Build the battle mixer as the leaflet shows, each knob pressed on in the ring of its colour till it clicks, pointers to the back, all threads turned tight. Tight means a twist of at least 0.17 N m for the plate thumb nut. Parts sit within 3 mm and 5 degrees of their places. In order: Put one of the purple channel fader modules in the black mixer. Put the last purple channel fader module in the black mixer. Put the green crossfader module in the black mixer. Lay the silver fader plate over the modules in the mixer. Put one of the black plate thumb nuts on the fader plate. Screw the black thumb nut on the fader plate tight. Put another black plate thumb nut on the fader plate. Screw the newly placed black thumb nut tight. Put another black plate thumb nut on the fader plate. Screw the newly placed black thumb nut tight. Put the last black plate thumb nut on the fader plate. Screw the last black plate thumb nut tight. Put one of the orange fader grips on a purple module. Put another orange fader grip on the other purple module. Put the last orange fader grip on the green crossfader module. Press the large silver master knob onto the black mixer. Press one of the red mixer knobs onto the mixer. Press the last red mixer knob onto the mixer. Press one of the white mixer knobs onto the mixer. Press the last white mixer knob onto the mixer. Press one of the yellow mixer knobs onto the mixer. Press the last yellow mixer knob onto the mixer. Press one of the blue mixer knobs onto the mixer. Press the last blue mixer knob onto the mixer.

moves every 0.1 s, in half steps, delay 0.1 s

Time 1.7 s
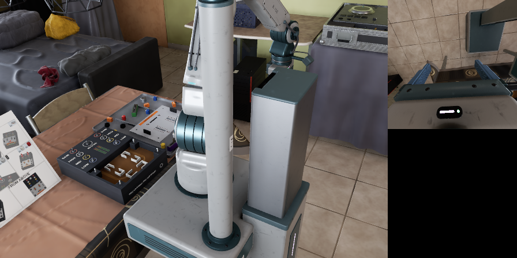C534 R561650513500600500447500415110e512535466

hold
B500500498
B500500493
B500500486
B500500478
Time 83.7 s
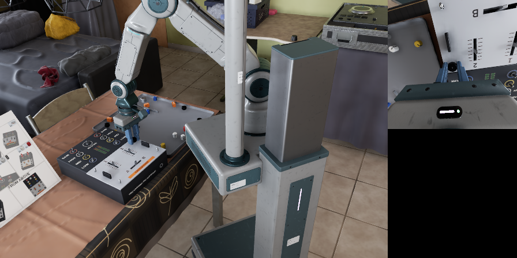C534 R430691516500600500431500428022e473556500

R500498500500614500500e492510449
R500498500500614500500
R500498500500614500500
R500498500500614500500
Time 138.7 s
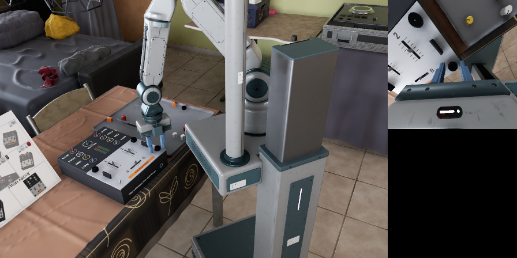C534 R454690500500600500585500553035e483548508

R502500499500394500500
R500500500500436500500
R500500500500478500500
hold
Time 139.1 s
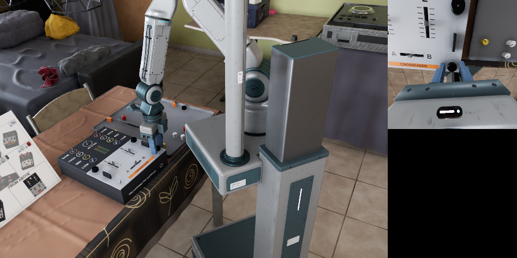C534 R454690500500600500538501592035e483549516

hold
R501500502500502500465
hold
hold
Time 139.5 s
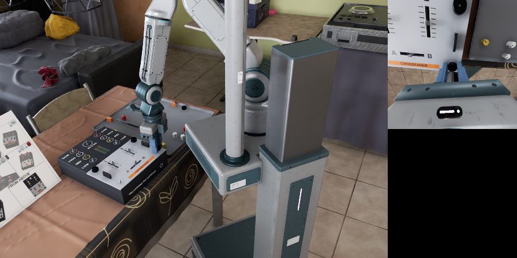C534 R454690500500600500538501592022e483549516

hold
R500500500500508500500
R500500500500548500500
R500500500500592500500
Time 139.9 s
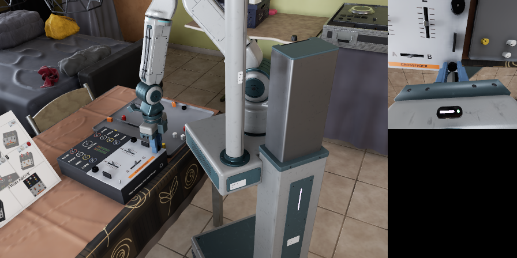C534 R454690500500600500545501589022e483549516

R500500500500612500500
R500500500500614500500e499494459
R499500498498614501500
R497500499498614501500
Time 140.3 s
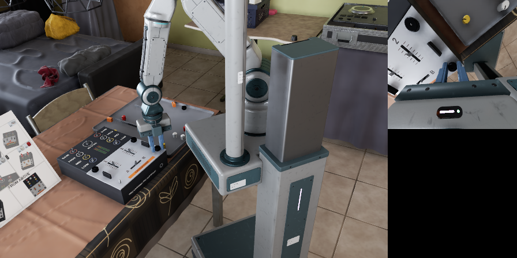C534 R454690500500600500596500527022e483548508

R497500499501614502500
R497500499501614502500
R497500499499612503500
R496498500499612503500
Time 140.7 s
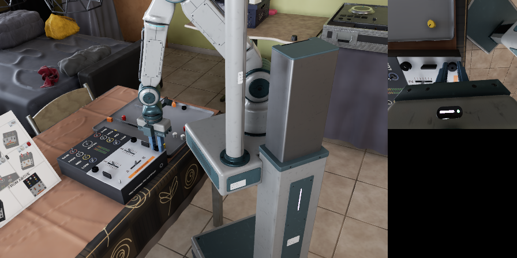C534 R454690500500600500582500443022e483547501

R496498500500614500500
R496498500500614500500
R496498500499614503500e499502463
R496498500499614503500
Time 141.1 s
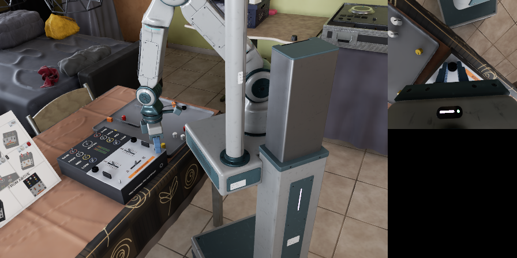C534 R454690500501600500499500400022e482548492

R496498502501614502500
R496498502501614502500
R496498502501614502500
R496498502500614500500
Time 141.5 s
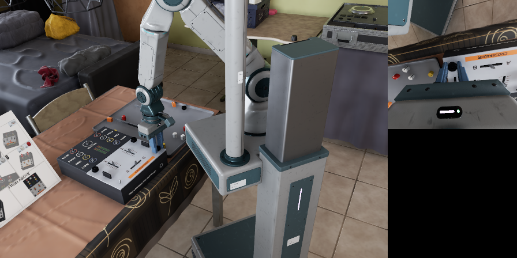C534 R454690500501600500431500428022e482548487

R496498502500614500500
R497498503501614502500
R497498503501614502500e501514453
R497498503500614500500
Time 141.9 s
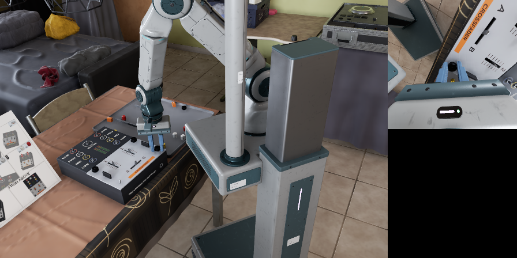C534 R454690500501600500400501507022e482550478

R497498503500614500500
R499498503500614500500
R499498503500614500500e501520453
R499498503500614500500
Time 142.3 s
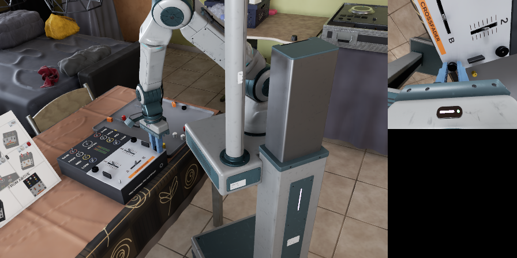C534 R454690500500600499441501581022e481554468

R499498503500614500500
R499498503500614500500e502522460
R499498503500614500500
R500498500500606500500
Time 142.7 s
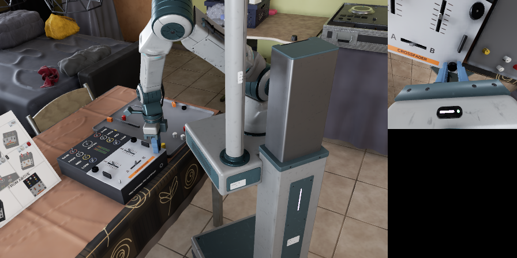C534 R454690501500600499524501597022e481559459

R500498500500566500500e503514477
hold
R500498500500502500500
hold
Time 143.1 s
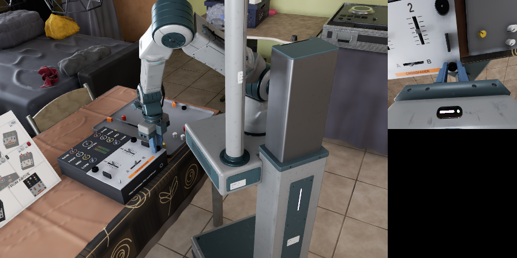C534 R454690501500600500560500580022e482562454

R500498500500500500513
hold
hold
hold
hold
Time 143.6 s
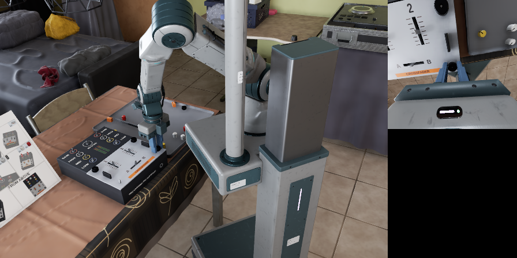C534 R454690501500600500561500580022e482562454

hold
R502502499500490500500
R500502500500452500500
R501500502500412500500
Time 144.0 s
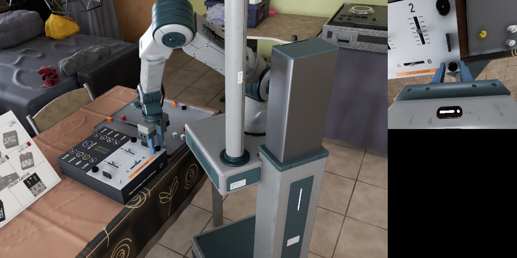C534 R454690500499600500558500581035e482561454

R501498502500394500500e499482531
R502498499502390499500
R502500499502388499500
R501500502500390500500
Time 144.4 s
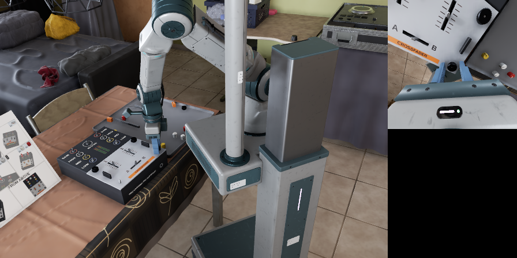C534 R454690500500600500488500599035e482557461

R499500503500390500500e498482540
R500498500500390500500
R501498497500390500500
R501500502500390500500
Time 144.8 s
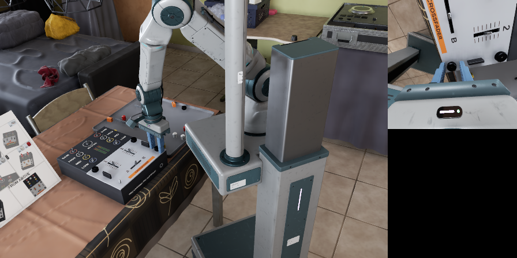C534 R454690500500600500418500557035e482553470

R501500502500390500500
R500500500502390499500e500490535
R500498500503390501500
R500500500500390500500
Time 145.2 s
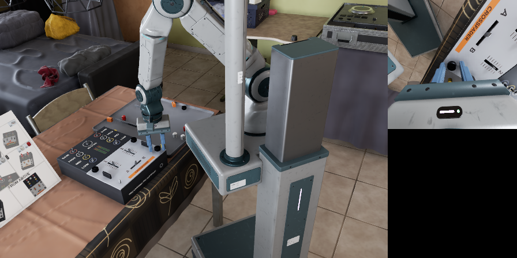C534 R454690500500600500406500467035e482549482

R500500500500390500500
R500500500500390500500e501494530
R502500499500392500500
R500500500502392499500
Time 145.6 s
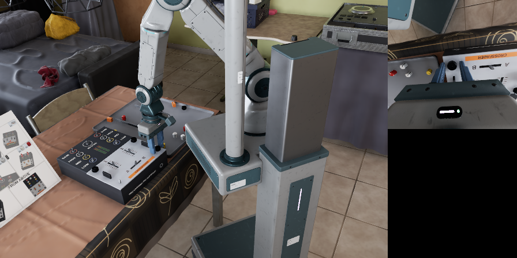C534 R454690500500600500462500408035e482548490

R501500502502390499500
R500498500500390500500
R500498500500390500500
R500500500502390499500
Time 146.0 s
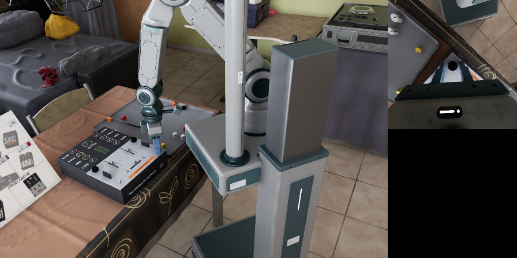C534 R454690500499600500534500406035e482547495

R500500500502392499500
R500500500500392500500
R500500500500390500500
R502500499500390500500
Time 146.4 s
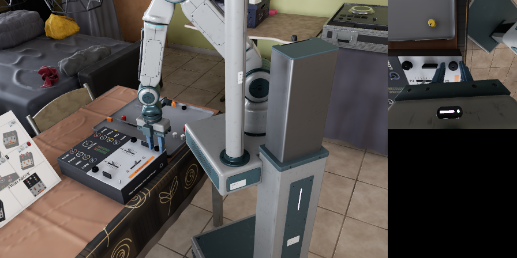C534 R453690500499600500592501462035e483547502

R502500499502392499500
R501500502502392499500e500502524
R500500500500390500500
R500500500499390498500
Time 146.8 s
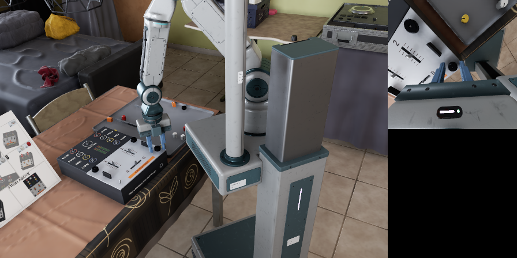C534 R454690500500600500590500543035e483548508

R501500502499392498500
R500500500500400500500e501506532
R500500500501436502500
R502500499500478500500
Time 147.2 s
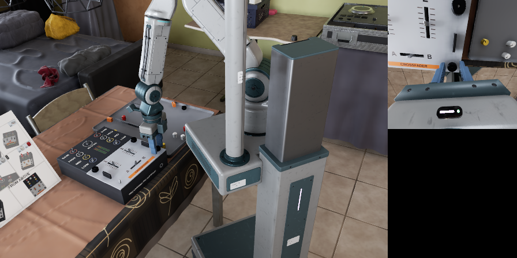C534 R453690500500600500531500595035e483549516

hold
hold
R500500500500502500465
hold
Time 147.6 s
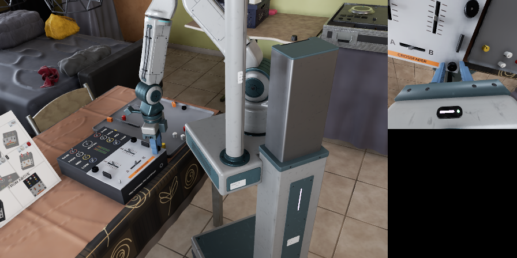C534 R454690500500600500521500598035e483549517

R500500500500500500500
hold
R500498500500508500500
R500498500500546500500
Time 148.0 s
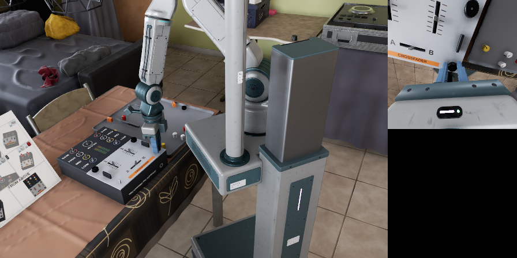C534 R454690500500600500522500598022e483549517

R500498500500588500500
R500498500500606500500
R500498500501610502500
R499498498501610502500
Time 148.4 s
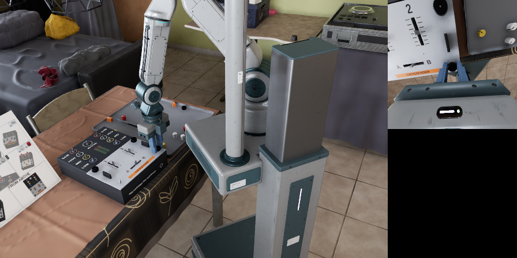C534 R454690500500600500576500564022e483548510

R497498499500610500500
R497498499498610501500e500496465
R497498499499610503500
R497498499501610502500
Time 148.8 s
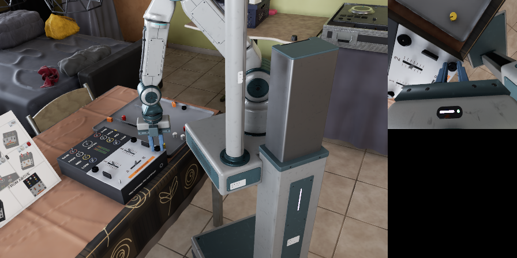C534 R454690500500600500600500496022e482548504

R496498500501610502500
R496498500499610503500
R496498500499610503500
R496498500499610503500
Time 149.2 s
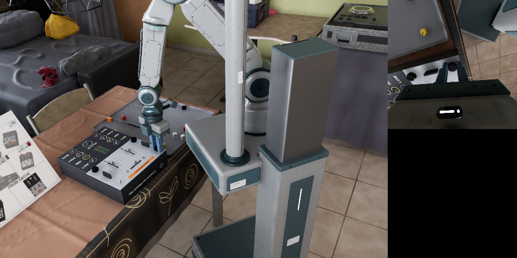C534 R454690500500600500564500423022e482547498

R496498500501610502500
R494498501500610500500
R494498501499610503500
R495498502501610502500e501504462
